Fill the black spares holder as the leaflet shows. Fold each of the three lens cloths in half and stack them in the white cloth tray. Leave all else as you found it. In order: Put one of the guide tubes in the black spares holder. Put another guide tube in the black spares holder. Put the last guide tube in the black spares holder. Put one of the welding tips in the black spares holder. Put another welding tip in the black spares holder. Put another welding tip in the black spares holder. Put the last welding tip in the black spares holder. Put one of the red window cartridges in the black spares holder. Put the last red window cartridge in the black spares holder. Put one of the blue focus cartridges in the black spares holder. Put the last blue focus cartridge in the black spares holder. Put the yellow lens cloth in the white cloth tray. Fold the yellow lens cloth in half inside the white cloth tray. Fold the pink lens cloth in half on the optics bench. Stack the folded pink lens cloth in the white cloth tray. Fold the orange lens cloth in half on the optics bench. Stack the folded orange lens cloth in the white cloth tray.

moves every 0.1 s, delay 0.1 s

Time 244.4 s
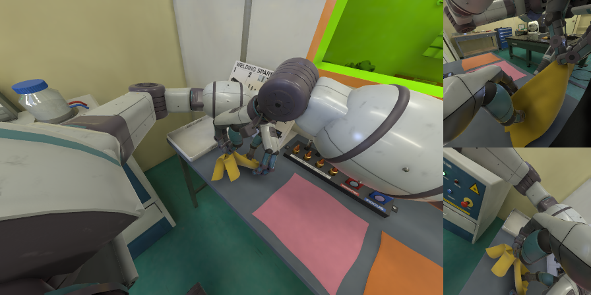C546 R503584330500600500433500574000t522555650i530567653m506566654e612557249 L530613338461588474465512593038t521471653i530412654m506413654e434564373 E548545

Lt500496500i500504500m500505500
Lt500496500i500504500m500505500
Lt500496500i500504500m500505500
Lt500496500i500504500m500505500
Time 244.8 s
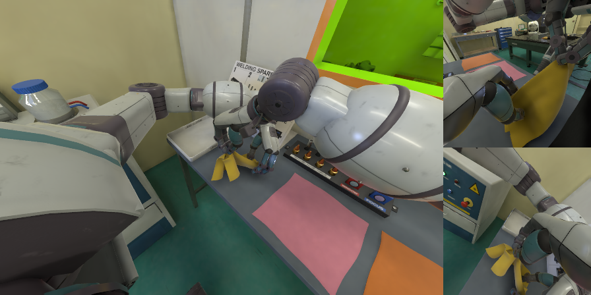C546 R503584330500600500433500574000t522555650i530567653m506566654e612557249 L530613338461588474465512593028t522467653i530417654m506420654e434564373 E548545

Lt500496500i500504500m500505500
Lt500495500i500504500m500505500
Lt500495500i500504500m500505500
Lt500495500i500504500m500505500
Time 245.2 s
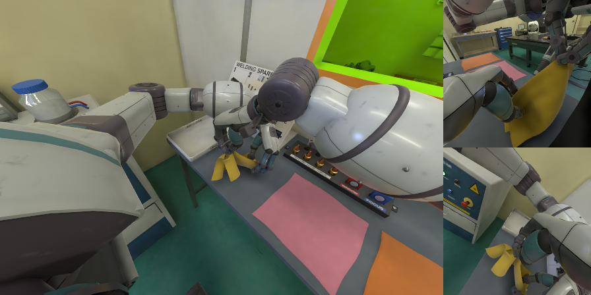C546 R503584330500600500433500574000t522555650i530567653m506566654e612557249 L530613338461588474465512593017t522462653i530422654m506426655e434564373 E548545

Lt500495500i500504500m500505500
Lt499495500i500504500m500505500
Lt499495500i500504500m500505500
Lt500495500i500504500m500505500
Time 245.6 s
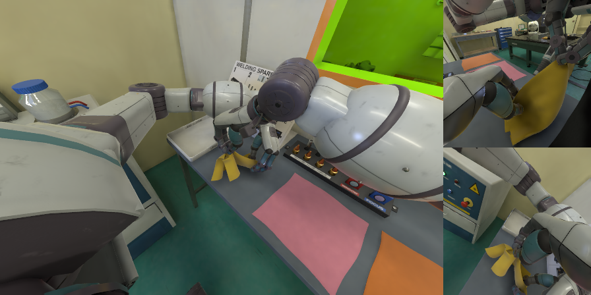C546 R503584330500600500433500574000t522555650i530567653m506566654e612557249 L530613338461588474465512593006t521456654i530427654m506432655e434564373 E548545

Lt500495500i500504500m500505500
Lt500495500i500505500m500505500
Lt500494500i500505500
Lt500492499i500506500
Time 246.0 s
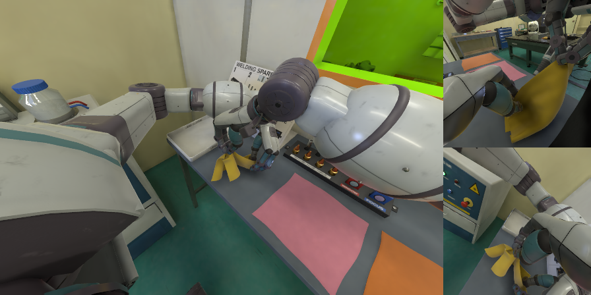C546 R503584330500600500433500574000t522555650i530567653m506566654e612557249 L530613338461588474466512593000t521452654i530431655m506436656e434564373 E548545

Lt500496499i500507500
Li500508498
Lt501487496i499508497m500506497
Lt502477493i499512495m500508496
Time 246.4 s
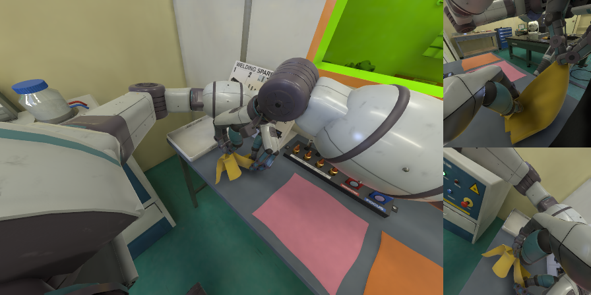C546 R503584330500600500433500574000t522555650i530567653m506566654e612557249 L530613338461588474466512593000t521453655i530435655m506437656e434564373 E548545

Lt503469488i499517492m501511494
hold
L500500499i498518492
L500501498
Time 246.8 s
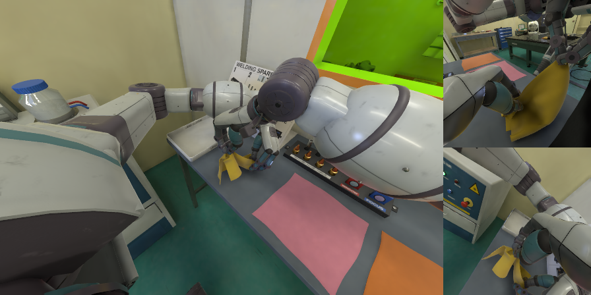C546 R503584330500600500433500574000t522555650i530567653m506566654e612557249 L530613338461588474465512593000t523450654i532433656m506438655e434564373 E548545

L500501498
L501501497
L501501497
L501501496
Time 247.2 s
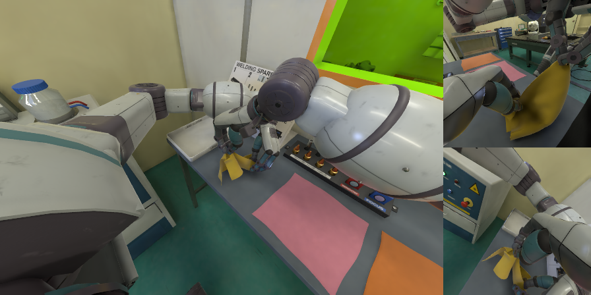C546 R503584330500600500433500574000t522555650i530567653m506566654e612557249 L530613337461588474466512593000t522450654i529432656m506439655e434564372 E548545

L500501497
hold
hold
hold
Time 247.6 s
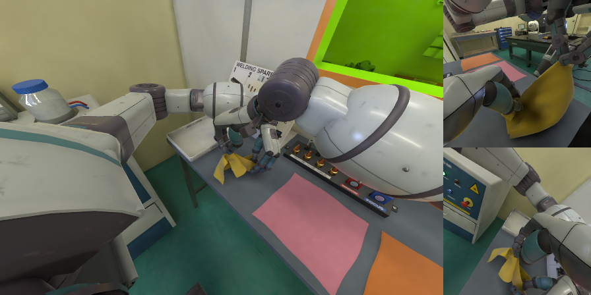C546 R503584330500600500433500574000t522555650i530567653m506566654e612557249 L530613336461588474466512593000t522450654i529432656m506439655e434564372 E548545

hold
hold
hold
hold
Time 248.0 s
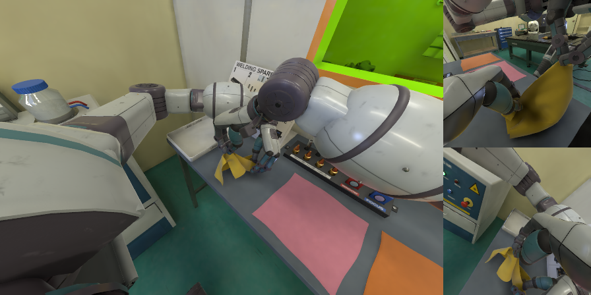C546 R503584330500600500433500574000t522555650i530567653m506566654e612557249 L530613336461588474466512593000t522450654i529432656m506439655e434564372 E548545

hold
hold
hold
hold
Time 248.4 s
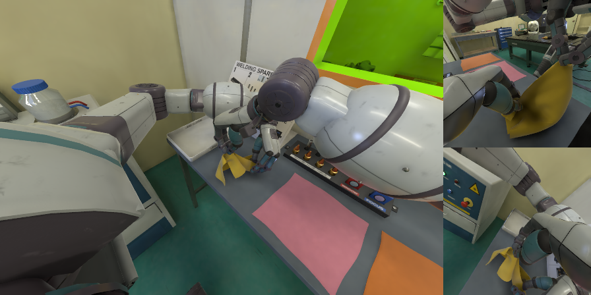C546 R503584330500600500433500574000t522555650i530567653m506566654e612557249 L530613336461588474466512593000t522450654i529432656m506439655e434564372 E548545

hold
hold
hold
hold
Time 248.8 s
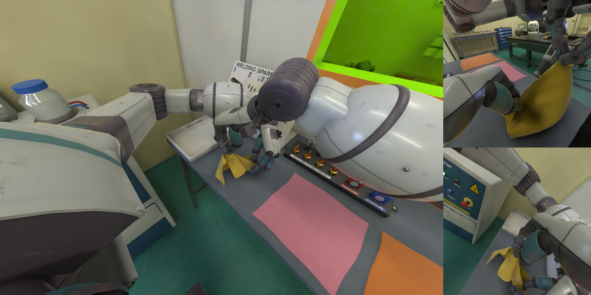C546 R503584330500600500433500574000t522555650i530567653m506566654e612557249 L530613336461588474466512593000t522450654i529432656m506439655e434564372 E548545

hold
hold
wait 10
L501499501
L501498502501499499500
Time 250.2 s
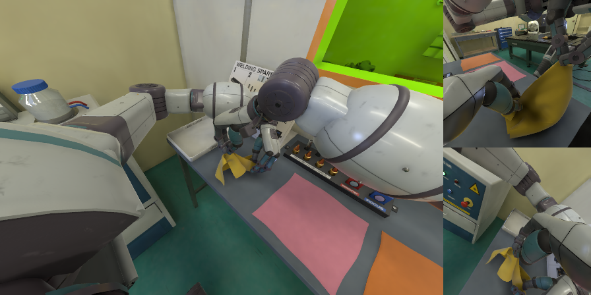C546 R503584330500600500433500574000t522555650i530567653m506566654e612557249 L530613336461588474466512593000t522450654i529432656m506439655e434564372 E548545

L502495505502497498500
L502493507503496497500
L502490509504496496500
L503488510505495495500
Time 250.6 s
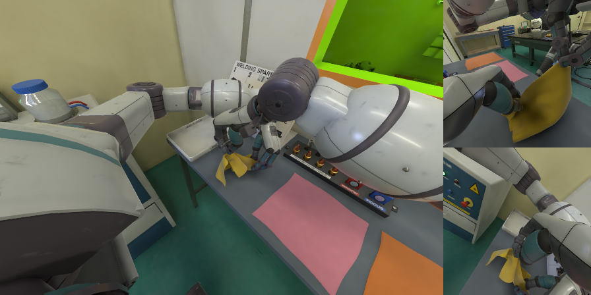C546 R503584330500600500433500574000t522555650i530567653m506566654e612557249 L531611339464590475462511592000t522450654i529432656m506439655e433563373 E548545

L503486512506494494500
L503485513506493494500
L502485512506493494500
L502485512506493494500
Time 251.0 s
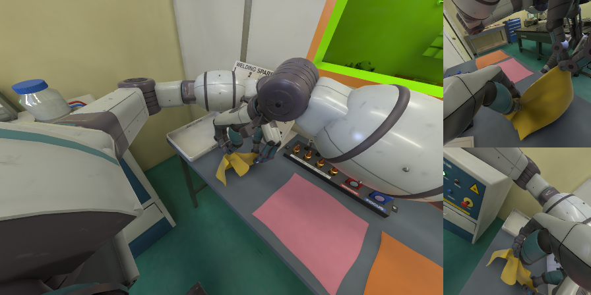C546 R503584330500600500433500574000t522555650i530567653m506566654e612557249 L533605344475595480454506589000t522450654i529432656m506439655e426559372 E548545

L502484512506493493500e484487499
L501484511506493493500
L500483511506494494500
L499483510506494494500
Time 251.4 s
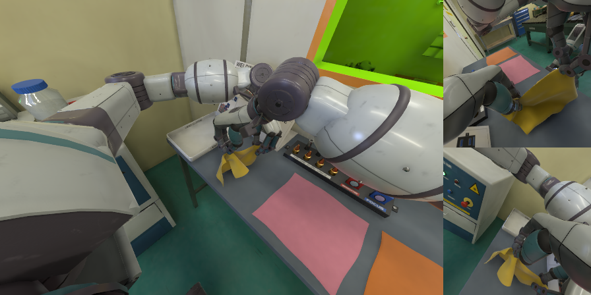C546 R502584330500600500433500574000t522555650i530567653m506566654e612557249 L533599348484598486447504585000t522450654i529432656m506439655e421555372 E548545

L499483509506493494500
L498483509506493494500
L497483508506494494500
L497483507506494494500
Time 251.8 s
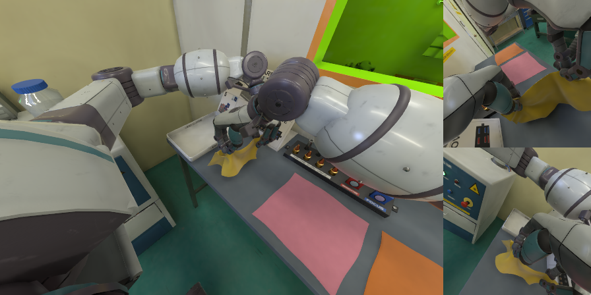C546 R502584330500600500433500574000t522555650i530567653m506566654e612556249 L533593352493599493440501580000t522450654i529432656m506439655e415551371 E548545

L497486506505495495500
L497489504503496496500
L498493503502497498500
L499495502502498498500
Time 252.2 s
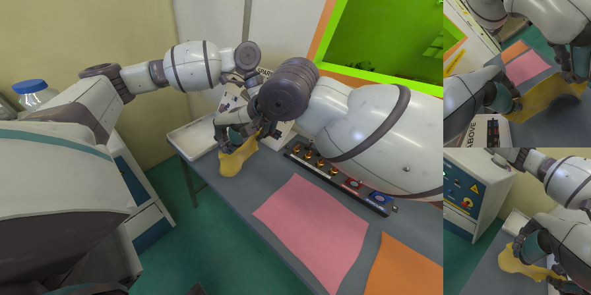C546 R503584330500600500433500574000t522555650i530567653m506566654e612556249 L533587355499600499435501576000t522450654i529432656m506439655e408548369 E548545

L500497502501499499500
hold
L500500500
hold
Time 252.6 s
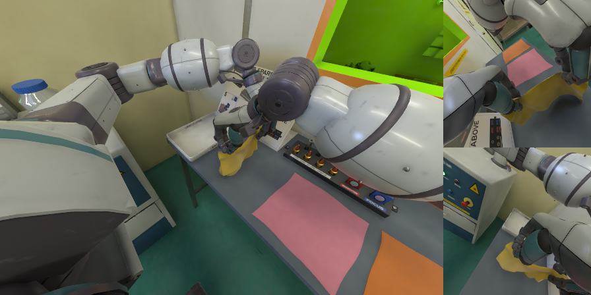C546 R503584330500600500433500574000t522555650i530567653m506566654e612556249 L532586356500600500434500575000t522450654i529432656m506439655e407548369 E548545

hold
hold
hold
hold
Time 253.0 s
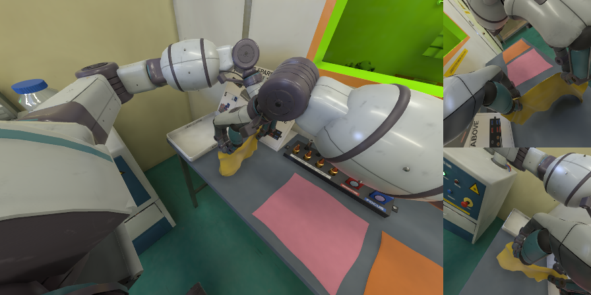C546 R502584330500600500433500574000t522555650i530567653m506566654e612556249 L532586356500600500434500575000t522450654i529432656m506439655e407548369 E548545

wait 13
B500502500
B500508500
B500516500
B500524500
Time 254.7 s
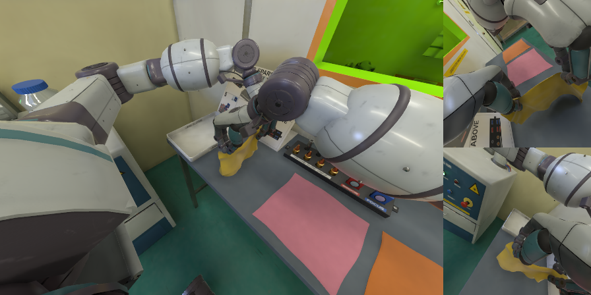C545 R502583331500600500433500574000t522555650i530567653m506566654e611556249 L532586356500600500434500575000t522450654i529432656m506439655e406548369 E548545

B500529500
B500533500
B500535500
B500536500
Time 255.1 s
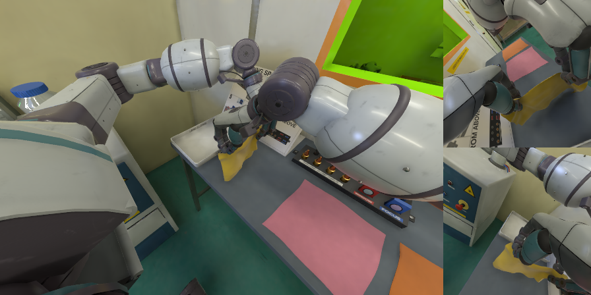C546 R502584330500600500433500574000t522555650i530567653m506566654e612556249 L532586355500600500434500575000t522450654i529432656m506439655e407548369 E548545

B500534500
B500531500
B500526500
B500519500
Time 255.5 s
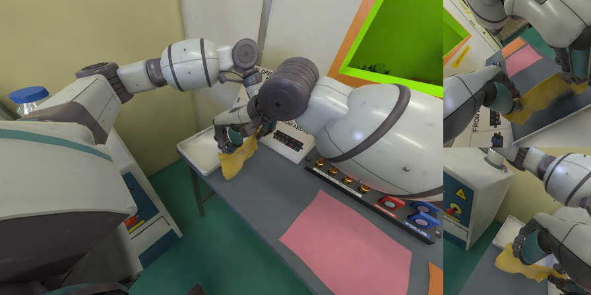C546 R503584330500600500433500574000t522555650i530567653m506566654e612556248 L532586355500600500434501575000t522450654i529432656m506439655e407548368 E548545

B500511500
hold
hold
hold
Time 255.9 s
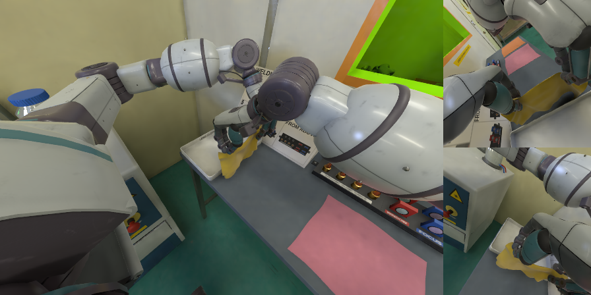C546 R503584330501600500433500574000t522555650i530567653m506566654e612556249 L532586355500600500434501575000t522450654i529432656m506439655e407548368 E548545

hold
hold
hold
hold
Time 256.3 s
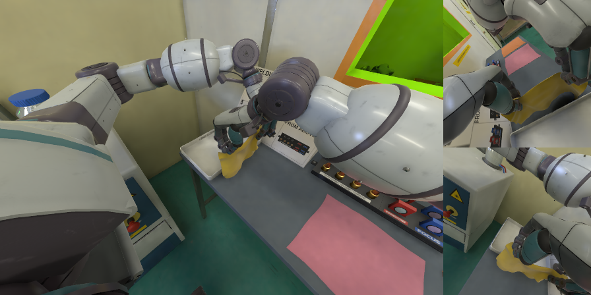C546 R503584330500600500433500574000t522555650i530567653m506566654e612556249 L532586356500600500434500575000t522450654i529432656m506439655e407548369 E548545

hold
hold
hold
hold
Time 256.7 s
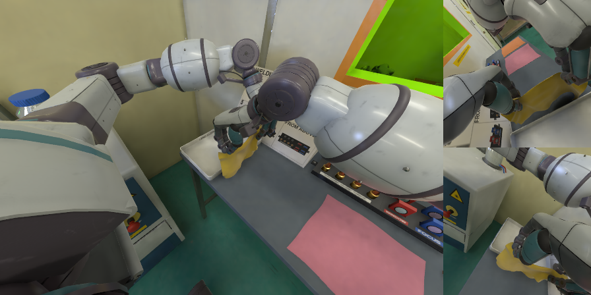C546 R502584330500600500433500574000t522555650i530567653m506566654e612556249 L532586356500600500434500575000t522450654i529432656m506439655e407548369 E548545

hold
hold
hold
hold
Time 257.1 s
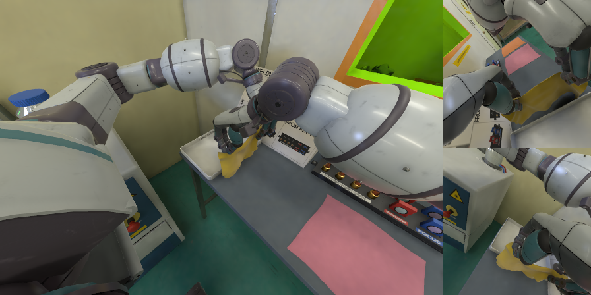C546 R502584330500600500433500574000t522555650i530567653m506566654e612556249 L532586356500600500434500575000t522450654i529432656m506439655e407548369 E548545

hold
hold
hold
hold
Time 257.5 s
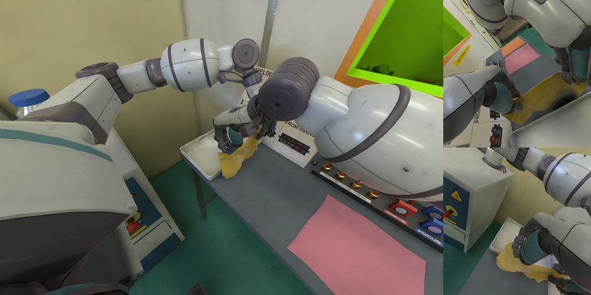C546 R502584330500600500433500574000t522555650i530567653m506566654e612556249 L532586356500600500434500575000t522450654i529432656m506439655e407548369 E548545

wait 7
R499501502 L499501502
R497502504 L498501504
R495503508499500499500 L495503507499500499500
R493504511 L493504510
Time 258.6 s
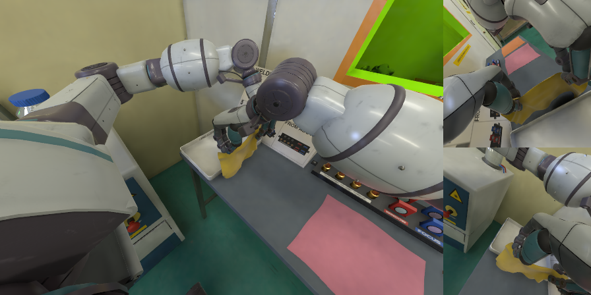C546 R502584331500600500433500574000t522555650i530567653m506566654e611557250 L532587357500600500434500575000t522450654i529432656m506439655e407548369 E548545

R490506514498500498500 L491505513498500499500
R488507516498500498500 L490506516498500498500
R488508519498500498500 L488507518498500498500
R487509520498500498500 L487508519498500498500
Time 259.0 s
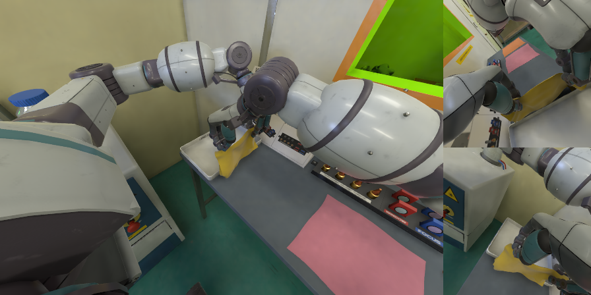C546 R498586337503600497433504574000t522555650i530567653m506566654e607556255 L528589362503600497434504575000t522450654i529432656m506439655e403548367 E548545

R485509520498500498500 L488508518498500498500
R485509519498500498500e483494518 L487509518498499498500
R485510518499500498500e485486517 L486509517498500498500
R485511518499500498500e487476516 L486509517498500498500
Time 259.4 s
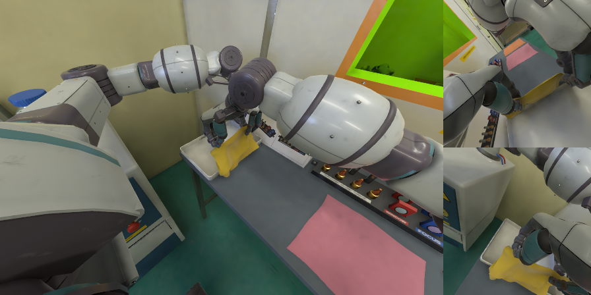C546 R493590345506600493433509574000t522555650i530567653m506566654e599555263 L523592369506600494434508574000t522450654i529432656m506439655e399548365 E548545

R485511517498500498500e486472516 L486510516
R485512517e484474516 L486511516498500499500
R485513517498501498500e483485515 L486512515498500498500
R486513517e481495515 L486513515498500498500
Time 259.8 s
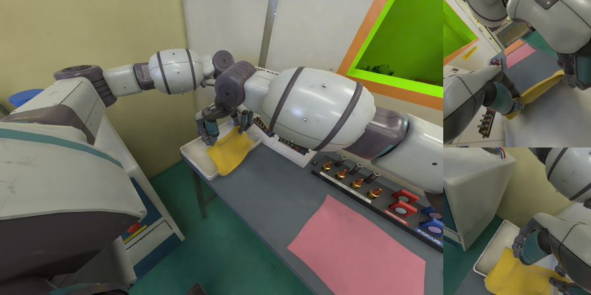C546 R487595352508599491433512574000t522555650i530567653m506566654e593545270 L518596376508599491434512574000t522450654i529432656m506439655e395548364 E548545

R485513516498500498500 L486513515498500498500
R485514515498500498500 L487512515498500498500
R486515515498500498500 L487513514498500498500
R487516515499500498500 L487514514498500498500
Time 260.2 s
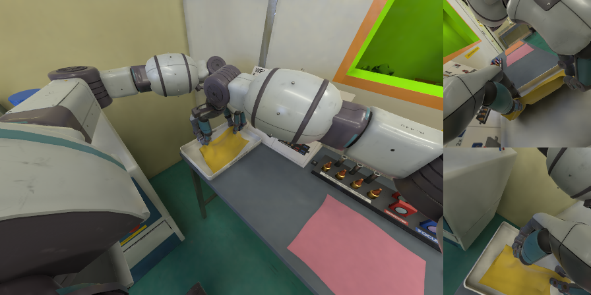C546 R481601358511599487434517574000t522555650i530567653m506566654e585544277 L513602381511599488435517574000t522450654i529432656m506439655e392548362 E548545

R487516515499500498500 L487514514
R487517515498500498500e479514510 L488515514498500499500
R487516514498500498500e478515510 L488514513498499498500
R488516513e480511509 L489514512498500498500
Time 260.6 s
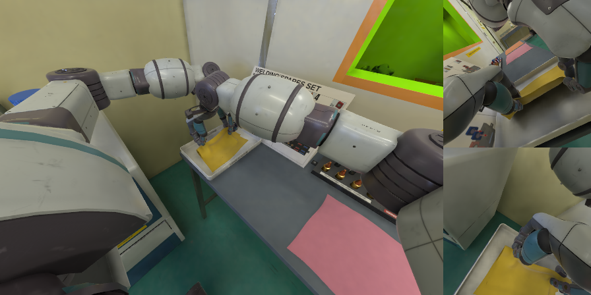C546 R476607364514598484435521573000t522555650i530567653m506566654e576548282 L508607387514598485435521573000t522450654i529432656m506439655e391549362 E548545

R490513510499500498500 L490513510499500499500
R493511508 L493510508499500499500
R495508505499500499500 L495508505
R497506504 L497505503
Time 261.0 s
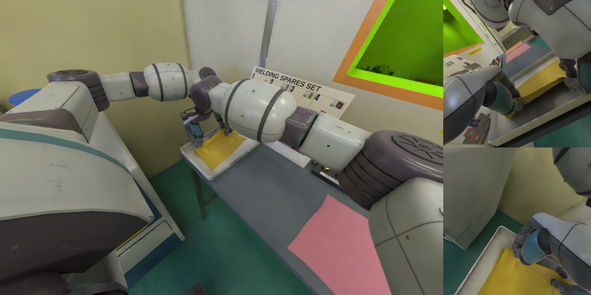C546 R472612368516597482435524572000t522555650i530567653m506566654e568551285 L505612391516597483435524573000t522450654i529432656m506439655e391550361 E548545

R498503502 L499502501500500500500
hold
hold
L500501501
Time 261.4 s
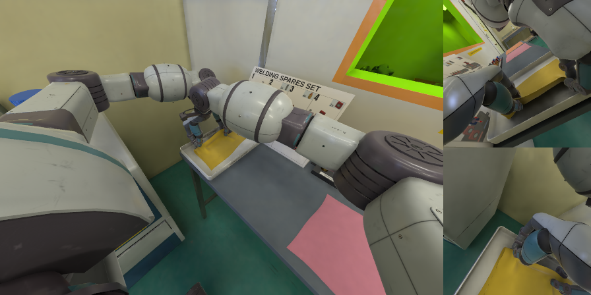C546 R472613369516597482435524572000t522554650i530567653m506566654e567552286 L504613391516597483435524573000t522450654i529432656m506439655e390550361 E548545

hold
hold
R500500500500500500500
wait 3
R500500500500500500500
